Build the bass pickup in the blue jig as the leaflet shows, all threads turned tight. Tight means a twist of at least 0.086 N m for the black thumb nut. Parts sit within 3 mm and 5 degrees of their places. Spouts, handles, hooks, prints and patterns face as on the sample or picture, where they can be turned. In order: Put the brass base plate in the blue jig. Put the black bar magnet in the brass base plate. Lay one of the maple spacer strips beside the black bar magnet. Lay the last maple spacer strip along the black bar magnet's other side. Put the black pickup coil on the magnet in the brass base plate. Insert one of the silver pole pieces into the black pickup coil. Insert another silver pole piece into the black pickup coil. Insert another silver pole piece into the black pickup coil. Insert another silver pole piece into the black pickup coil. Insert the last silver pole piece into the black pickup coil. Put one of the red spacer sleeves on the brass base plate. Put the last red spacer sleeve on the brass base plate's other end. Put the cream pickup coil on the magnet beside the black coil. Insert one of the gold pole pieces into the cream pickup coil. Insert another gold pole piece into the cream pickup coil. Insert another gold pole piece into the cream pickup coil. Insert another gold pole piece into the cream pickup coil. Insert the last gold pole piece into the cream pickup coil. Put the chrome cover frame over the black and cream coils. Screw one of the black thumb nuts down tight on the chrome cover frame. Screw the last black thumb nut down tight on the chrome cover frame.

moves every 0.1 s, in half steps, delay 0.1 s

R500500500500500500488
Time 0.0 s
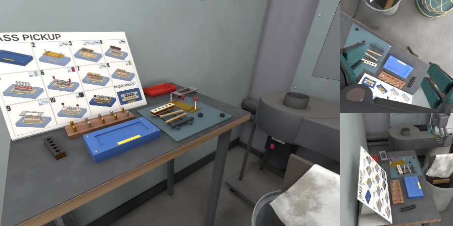C526 R511487337500600499438499422112e548400226

R500506507500494500500
R500514522500484500500
R500528545500472500500
R503542564500460500500
R502550577500450500500
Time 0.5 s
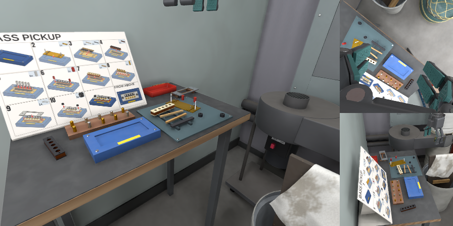C526 R511491344500600499451499413100e550400233

R502554582500446500500e523512604
R502556584501446502500
R501560583501446502500
R502562582503446501500
R501562580503446501500
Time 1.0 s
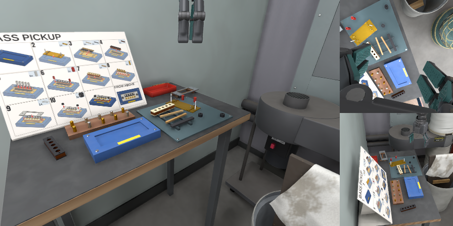C526 R512507367500600499500499400100e557404262

R500562578502448499500
R500564578502450499500e514544593
R501568575501450502500e512548590
R501570573501452502500e515552587
R501574568503454501500e513554584
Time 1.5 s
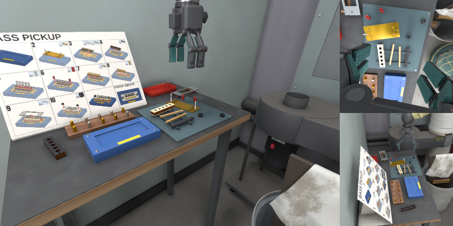C526 R513525389500600499547499412100e563415289

R500578564503458501500e510558579
R499582555500462500500e505558571
R500584545500470500500
R501574531503480501500
R499554513503490501500
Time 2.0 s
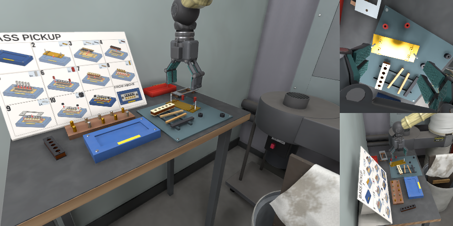C526 R513548404501600499574499433100e565431310

R498530501
hold
hold
R500498500
hold
hold
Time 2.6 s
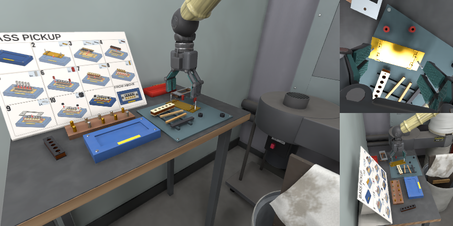C526 R513553405500600500576500435100e564435313

R499498498
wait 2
R499500498
R502512499
R502524499
R502532499
R500532500
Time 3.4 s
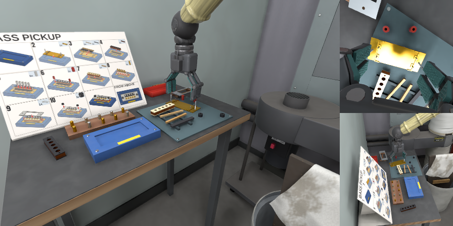C526 R513556405500600500576500435100e564436314

R499528498
R499524498
R501516497
R499506498500500500485
hold
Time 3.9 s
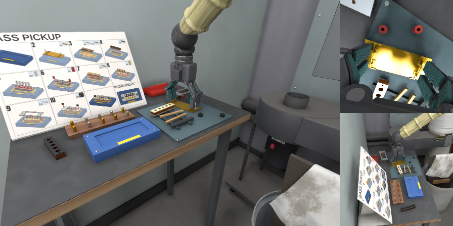C526 R514564405500600500576500435100e563440316

hold
hold
R502494499
R502478499500500500492
R496460493500496500500
R476452470500480500500
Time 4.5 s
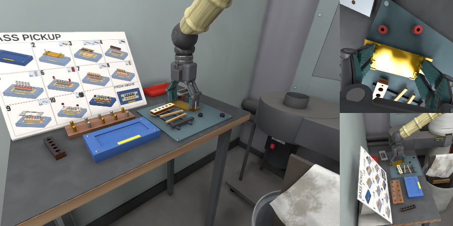C526 R514562405500600500576500435091e563439316

R456456443500462500500e501466468
R443472425500450500500e496468467
R436488418500444500500
R435498416500442500500
R436500418497444499500
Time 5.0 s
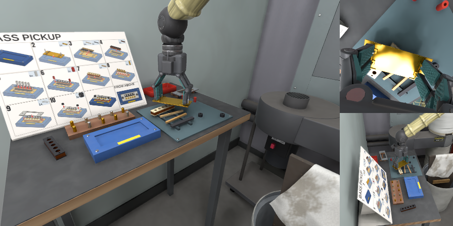C526 R501554390500600501594500467091e563431309

R435496416497444499500
R433496417498442501500
R435498416498442501500e487494487
R435500416498442501500
R436504418500444500500
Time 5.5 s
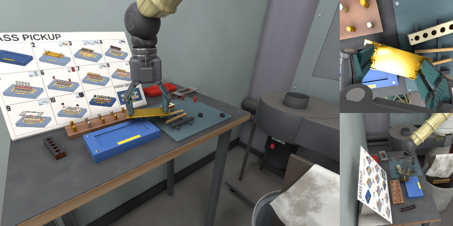C526 R483554367500600500598500522091e561428305

R441506426500450500500
R458510446498464501500
R474514467498478501500
R489510486498490501500
hold
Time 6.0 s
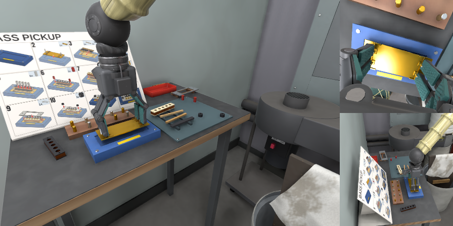C526 R469556350500600500581500559091e556429303

R501498497500500500500
hold
R500498500
hold
hold
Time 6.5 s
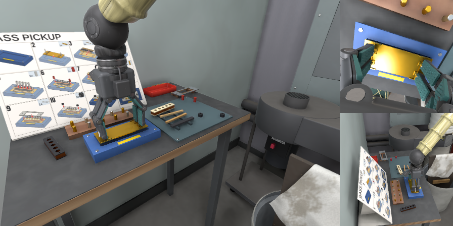C526 R469557350500600500580500560091e556430304

hold
R500498500
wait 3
R501498497
R503500498
R503504498
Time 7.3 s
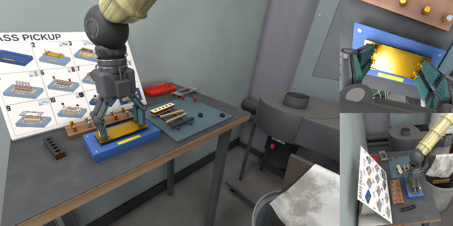C526 R469557350500600500580500560091e556430304

R501506497
R501506497
R500506500
R500504500
R500498500
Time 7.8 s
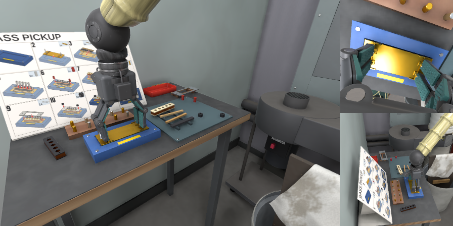C526 R470558350500600500580500560091e556430304

hold
hold
hold
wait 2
R499496498
hold
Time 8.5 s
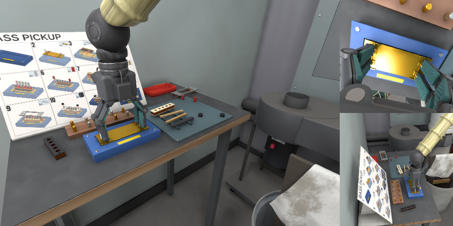C526 R470558350500600500580500560091e556430304

R498498497
R501502497
R501506497
R500498500
hold
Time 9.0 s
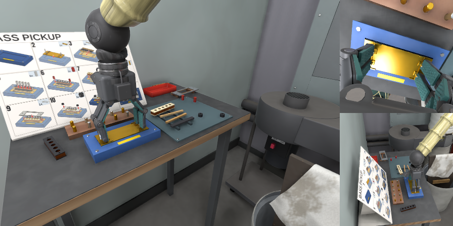C526 R469559350500600500580500560091e556430304

hold
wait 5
R500496500
R500498500
R502502499
R501506497
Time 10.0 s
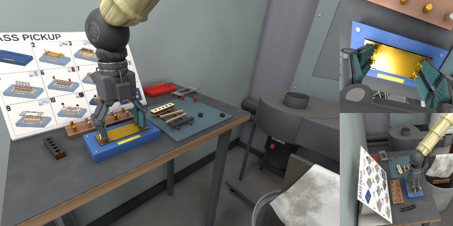C526 R469558350500600500580500560091e556430304

R500498500
hold
hold
hold
hold
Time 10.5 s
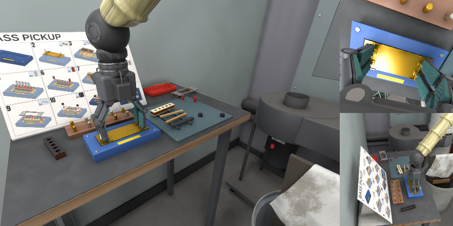C526 R469559350500600500580500560091e556430304

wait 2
R501496497
hold
R500500500
R500504500
R500506500
R500498500
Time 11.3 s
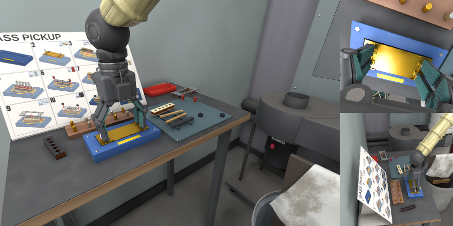C526 R469558350500600500580500560091e556430304

hold
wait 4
R499498498
hold
R499496498
R501496497
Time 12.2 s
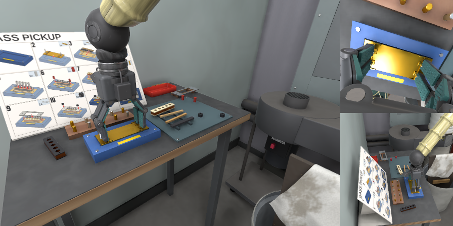C526 R469558350500600500580500560091e556430304

R500498496
R498502497
R499506498
R500498500
hold
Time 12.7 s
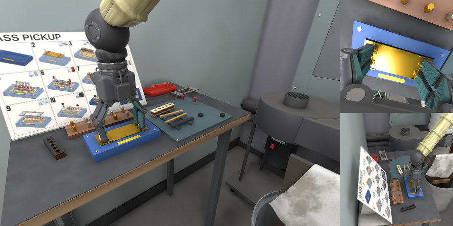C526 R469558349499600500580501560091e556430304

hold
hold
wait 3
R502496499
hold
R500496500
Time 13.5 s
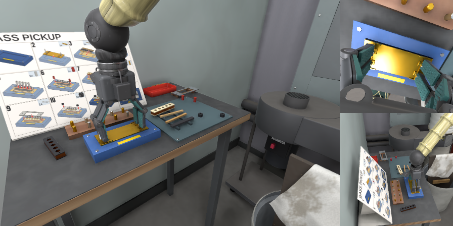C526 R469558350500600500580500560091e556430304

R501498502
R501502502
R500506500
R500506500
R500498500
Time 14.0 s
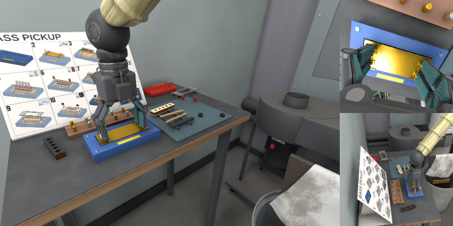C526 R469559350500600500580500560091e556430304

hold
hold
hold
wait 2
R501498497
hold
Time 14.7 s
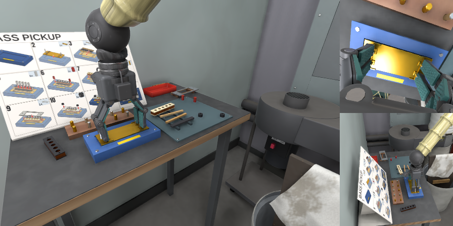C526 R470559350500600500580500560091e556430304

R499500498
hold
R499500498
R499502498
hold
R500506500
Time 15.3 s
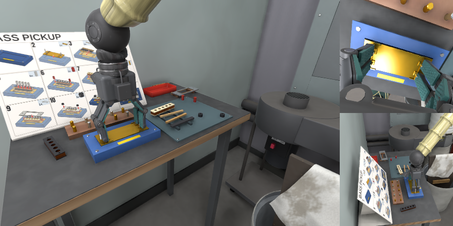C526 R469559350500600500580500560091e556430305

hold
R500498500500500500500
hold
hold
hold
hold
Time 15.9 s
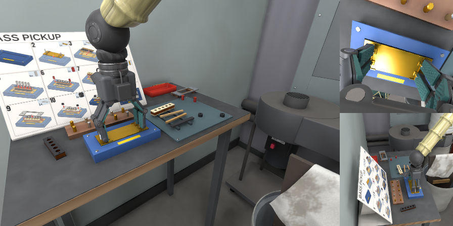C526 R469559350500600499580500560091e556431305

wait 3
R501496502
R501498502
R500500500
R502504499
R502504499
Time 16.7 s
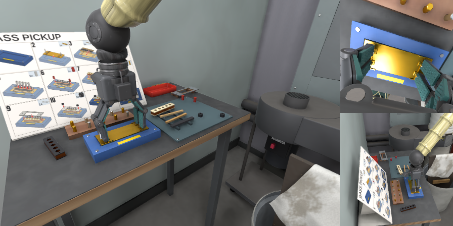C526 R469559350500600499580501560091e556431305

R502502499502500499500
hold
hold
R500500500500500500510
R500500500500500500507
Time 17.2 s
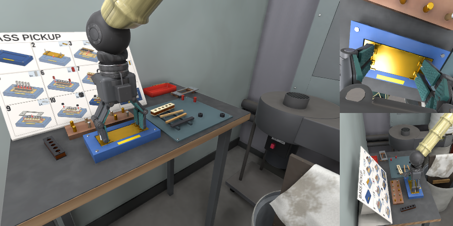C526 R469559350500600500580500560092e556431305

hold
hold
R499492498
R501476497
R502452499500502500500
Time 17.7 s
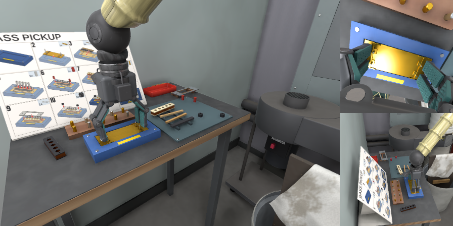C526 R469558350500600500580500560098e556431305

R506430501500504500500
R524436511500524500500
R554464525500556500500
R572486535500578500460
R579494538500584500460e507470462
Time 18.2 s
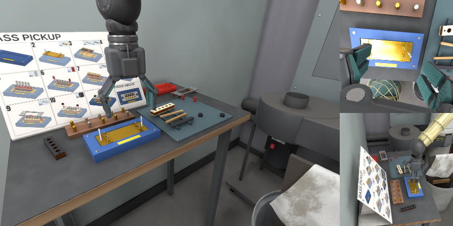C526 R478545354499600500594501534098e563423300

R578496536502584499460e500472462
R578496533501584497460e498476468
R578500536499584498469e494482473
R579506538500584500500
R572518535502578499500
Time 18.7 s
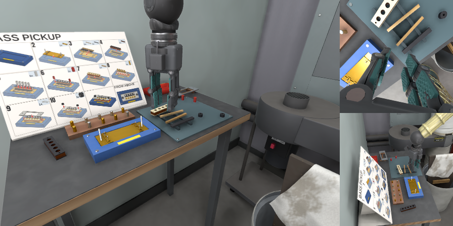C526 R499545364499600499589500455030e565416291

R562534530502566499500
R542544518502546499500
R520544509
R504528502500504500500
R499512498
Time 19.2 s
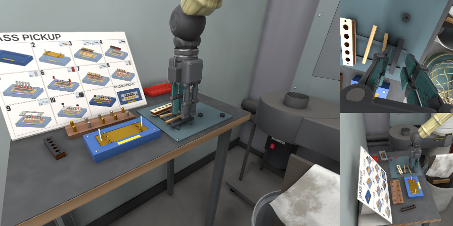C526 R511555369500600500562500421030e561418291

hold
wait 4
R499498498
hold
hold
hold
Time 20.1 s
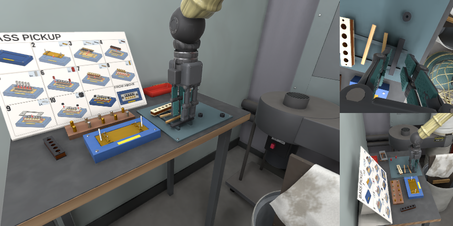C526 R511556369499600500562500421030e561418292

R501500497500500500489
hold
hold
R500498500
R500506500
R499516498
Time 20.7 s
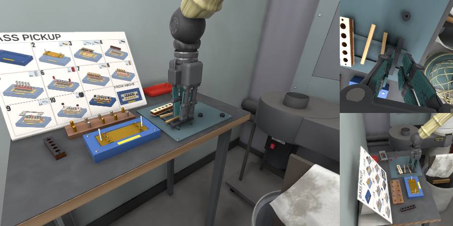C526 R511556369499600500562500421019e561418292

R499524498501500497500
R499524498
R497518499
R499508498
hold
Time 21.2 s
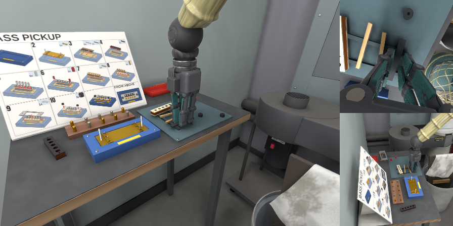C526 R511561369501600500562500421019e558421294

R499500498500500500488
hold
R500500500
hold
hold
hold
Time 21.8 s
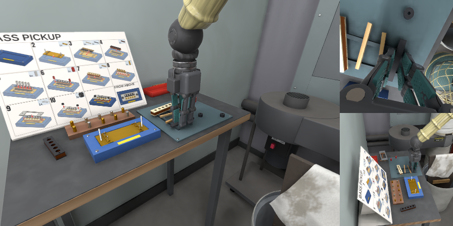C526 R511562369501600500562500421011e558421294

R500496500e497498495
R499480498e501490487
R495460496e507482481
R485436491e508474469
R468422483e502472458
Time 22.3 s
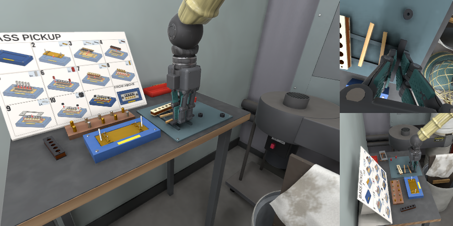C526 R510558368501600500562500421011e559419292

R442434473500502500500e481480455
R420454463e461492461
R409480458500502500500e449502468
R407494458e445510473
R407502458e444516476
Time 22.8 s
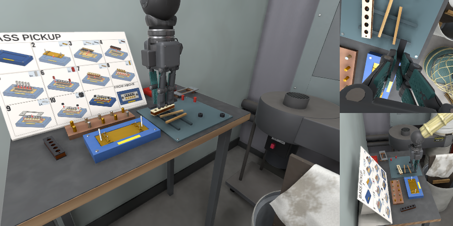C526 R493543361501600500561500421011e552415281

R407510458498502501500e444520479
R419530462
R437548472
R467552485501500502500
R490542495
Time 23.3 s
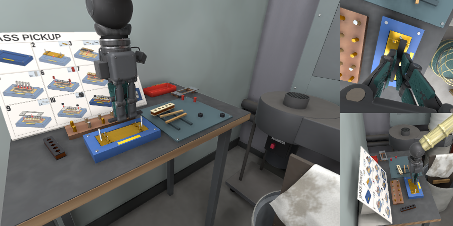C526 R471549350501600500560499420011e536421277

R502524499
hold
hold
hold
hold
hold
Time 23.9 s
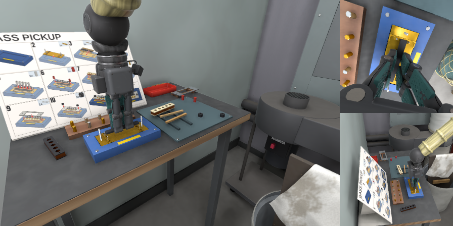C526 R469555350500600500560500420011e534424279

R500500496
R498502494
R498506497
R499510498
R500510500
R502510499
